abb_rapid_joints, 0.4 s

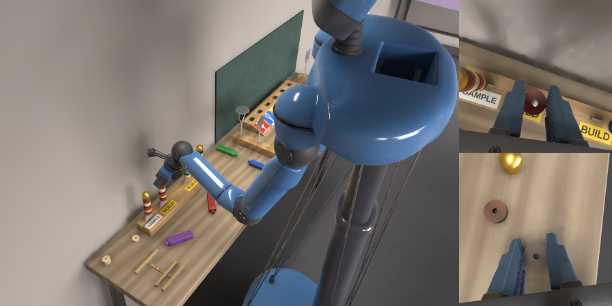R joints 66 -1 85 -10 -56 -160, 232 -637 19, 6 -49 -87, -99 -13 0, 28. L joints -21 15 92 -8 -78 -161, 606 47 171, 50 -4 -87, -3 -100 3, 27. Torso joints 782. Base. Camera -54 1046 1296, 27 -72 -64, -93 -38 3
T_ROB_R: MoveAbsJ [66.0,-1.4,85.4,-10.2,-55.7,-159.7], vmax, fine, tool0;
T_ROB_R: g_MoveTo 27.5;
T_ROB_L: MoveAbsJ [-21.0,15.2,92.1,-8.3,-78.5,-160.6], vmax, fine, tool0;
T_ROB_L: g_MoveTo 27.3;
Set_torso [781.8];
Set_base [0.0,0.0,0.0];

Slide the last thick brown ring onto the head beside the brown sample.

T_ROB_R: g_MoveTo 1.4;
T_ROB_L: MoveAbsJ [-21.9,15.2,90.1,-10.3,-77.1,-160.0], vmax, fine, tool0;
T_ROB_L: g_MoveTo 41.3;
Set_base [0.1,0.1,0.0];
